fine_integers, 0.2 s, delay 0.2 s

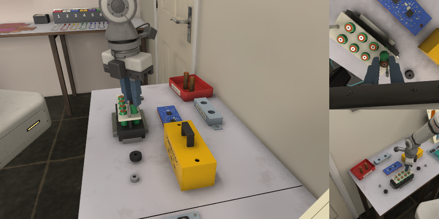R 417 186 919, 2 8 -100, 94 -35 0, 17. Base. Camera 605 -312 1182, -18 86 -49, 98 20 -1
41694,18564,91949,-25370,-17605,-1022,1687,0,0,0

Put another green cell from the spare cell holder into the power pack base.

41959,19058,92384,-25813,-17910,191,0,-14,0,0
